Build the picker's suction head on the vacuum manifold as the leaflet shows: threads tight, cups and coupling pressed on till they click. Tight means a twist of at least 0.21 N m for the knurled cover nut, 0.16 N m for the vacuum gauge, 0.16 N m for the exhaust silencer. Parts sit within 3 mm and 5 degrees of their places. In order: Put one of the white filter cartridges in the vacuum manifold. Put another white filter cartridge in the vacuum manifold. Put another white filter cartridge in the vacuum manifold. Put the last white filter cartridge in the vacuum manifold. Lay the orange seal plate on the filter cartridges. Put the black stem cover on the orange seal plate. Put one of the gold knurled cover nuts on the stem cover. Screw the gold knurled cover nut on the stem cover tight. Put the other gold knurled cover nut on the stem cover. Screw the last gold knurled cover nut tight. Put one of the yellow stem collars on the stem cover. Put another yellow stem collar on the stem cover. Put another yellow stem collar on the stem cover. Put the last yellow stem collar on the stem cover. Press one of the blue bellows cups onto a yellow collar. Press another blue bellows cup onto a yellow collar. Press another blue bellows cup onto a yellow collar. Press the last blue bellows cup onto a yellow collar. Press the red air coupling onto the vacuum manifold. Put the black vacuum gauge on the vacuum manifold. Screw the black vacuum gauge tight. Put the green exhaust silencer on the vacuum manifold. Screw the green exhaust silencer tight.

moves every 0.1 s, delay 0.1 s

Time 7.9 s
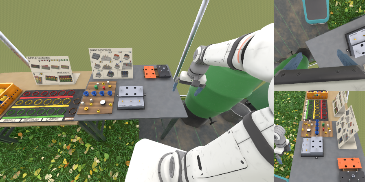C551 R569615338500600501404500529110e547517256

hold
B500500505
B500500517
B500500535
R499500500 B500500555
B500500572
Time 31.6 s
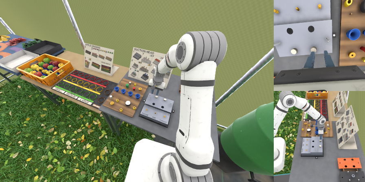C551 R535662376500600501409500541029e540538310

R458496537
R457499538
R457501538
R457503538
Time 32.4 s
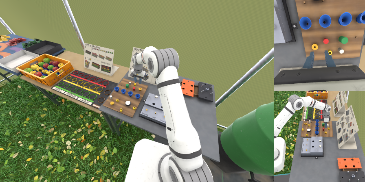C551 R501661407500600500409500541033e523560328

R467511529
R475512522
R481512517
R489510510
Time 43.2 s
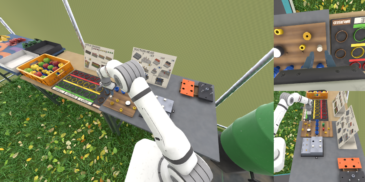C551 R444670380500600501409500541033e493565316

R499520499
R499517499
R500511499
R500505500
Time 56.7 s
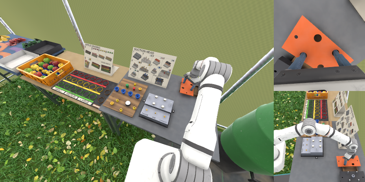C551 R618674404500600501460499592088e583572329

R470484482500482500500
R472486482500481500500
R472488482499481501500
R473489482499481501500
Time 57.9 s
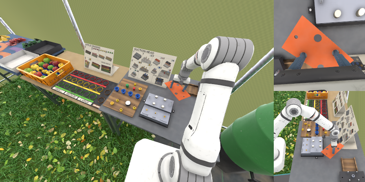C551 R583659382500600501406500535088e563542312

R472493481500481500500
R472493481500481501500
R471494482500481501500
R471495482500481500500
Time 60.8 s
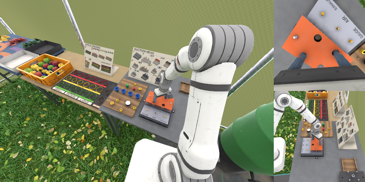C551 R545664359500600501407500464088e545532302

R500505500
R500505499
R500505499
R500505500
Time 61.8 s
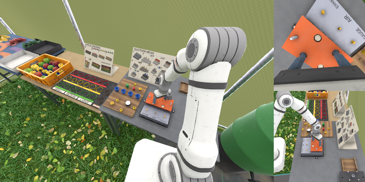C551 R545668359500600501407500464088e545534304

hold
hold
hold
R500500500500500500514
R500500500500500500505
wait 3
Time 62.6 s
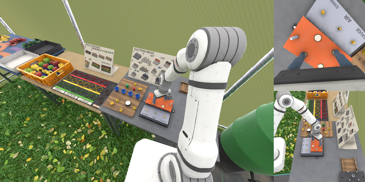C551 R545668359500600501407500464093e545534304

hold
hold
R501495500
R503490501
R513484504500499500500
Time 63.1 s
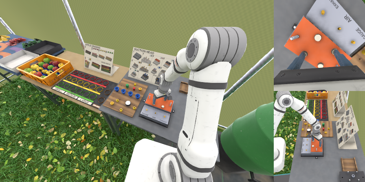C551 R546667359500600501407500464093e545534304

R525481507500498500460
R539482512500495500460
R548484515500492500460
R553488516500489500460
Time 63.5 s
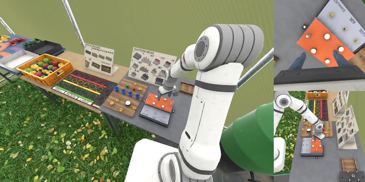C551 R555660362500600501408500461082e550532301

R554490517500488500465
R555492517500487500500
R555494517500487499500
R555496517500488499500
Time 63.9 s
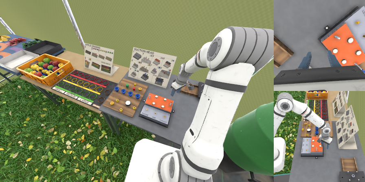C551 R577655369499600501416500446046e560534303

R555497517500488499500
R556498517500487500500
R556499517500487500500
R555500517501487500500
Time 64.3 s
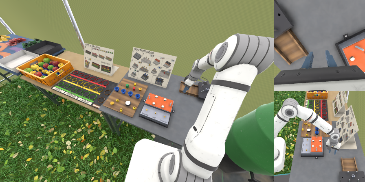C551 R601654376499600500427500431038e571540307

R555501517501487499500
R556502517500488499500
R556504517500488499500
R555506517501488500500
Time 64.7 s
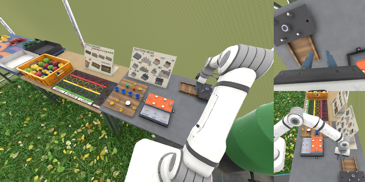C551 R624654382499600500441500419038e583550313

R553507517501488500500
R549509515500490499500
R543512513500492499500
R533514510
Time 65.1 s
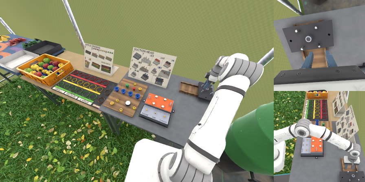C551 R646657389499600500455500411038e595566318

R524514507501498500500
R513512505
R506509503
R502505501
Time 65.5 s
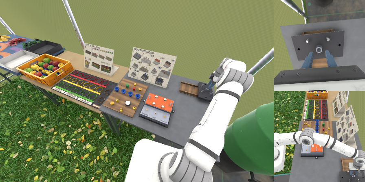C551 R657662392499600500459500409038e602579321

hold
hold
hold
R499504499500499499500
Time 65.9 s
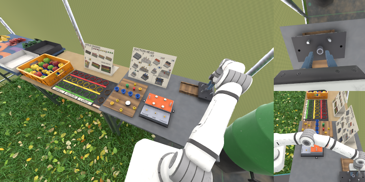C551 R657664392499600501459500409038e603580322

R499510498
R499517498500499500500
R500521499
R500518499
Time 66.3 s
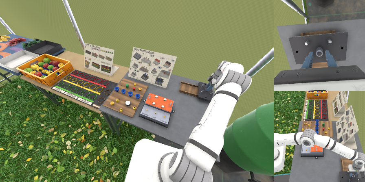C551 R657669392500600501461500408038e603581322

R500512500
hold
R500501500
hold
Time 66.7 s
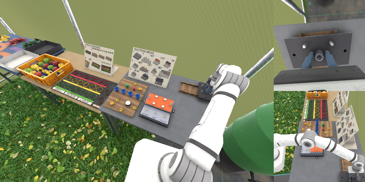C551 R657673392500600501460500408038e603584323

R500500500500500500462
R500500500
hold
hold
hold
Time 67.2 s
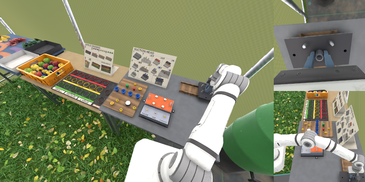C551 R657673392500600501460500408024e603584323

hold
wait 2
R498496499
R494493498
R483491496500501500500
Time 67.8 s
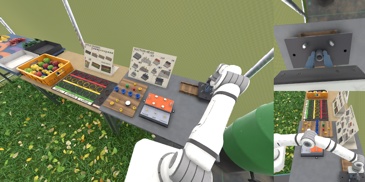C551 R656673391500600500460500408023e603583322

R472490493500503500500
R460488492500507500500
R455486491500512500500
R455486492500516500500
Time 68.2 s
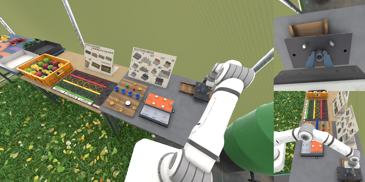C551 R644670389500600501454501411023e597572321

R457488493500518500500
R459488494500518500500
R459488493499519500500
R459487493499519501500
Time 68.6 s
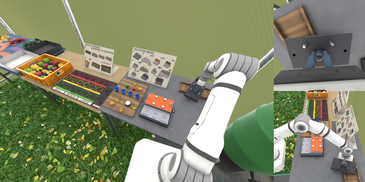C551 R626666387501600501433501426023e587559318

R459487494500518501500
R460487493500518500500
R460487492500519500500
R460487492500519500500
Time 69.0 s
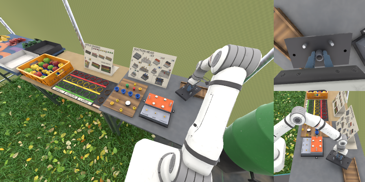C551 R609661384500600501415501447023e578550315

R460487491500518500500
R460486490500518500500
R460486489500518501500
R461487488500519501500
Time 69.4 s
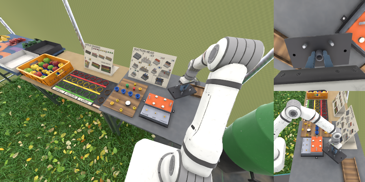C551 R592657381501600501404501472023e569543311

R461488488499519500500
R461488487499518500500
R461488486500518500500
R463488484500519500500
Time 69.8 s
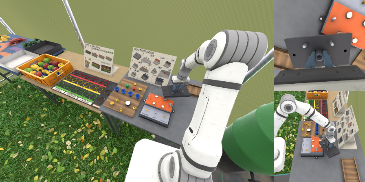C551 R576653376500600500400500499023e560536306

R463488483500519500500
R462490482500518501500
R462492480500518501500
R463494479500515500500
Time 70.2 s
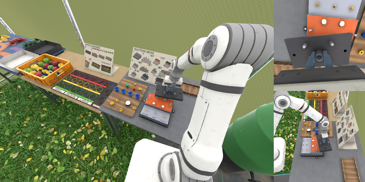C551 R560649369500600501403500526023e552531299

R466497479500512500500
R473502481500507500500
R481506484500504500500
R489507491
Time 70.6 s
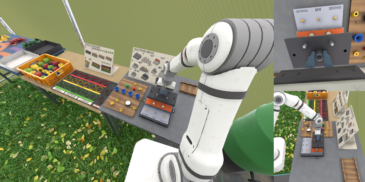C551 R548649361500600501408500540023e546527293

R495506496
R499503499
hold
hold
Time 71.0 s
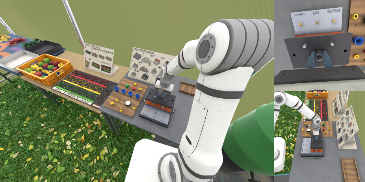C551 R545652359500600501409500541023e545527293

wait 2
R500499499
R500500499
R500501499
R500502500
R500504500
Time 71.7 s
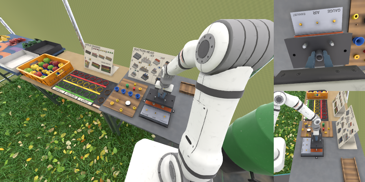C551 R545653359500600501409500541023e545528294

R500504500
R500504499
R500504499
R500504499
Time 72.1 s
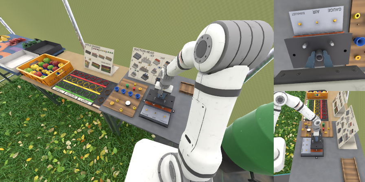C551 R545655359500600501409500541023e545529295

R500503500
R500503500
R500504499
R500504499
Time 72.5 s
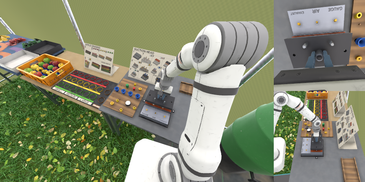C551 R545657359500600501409500541023e545529297

R500504500
R500504500
R500504500
R500503499
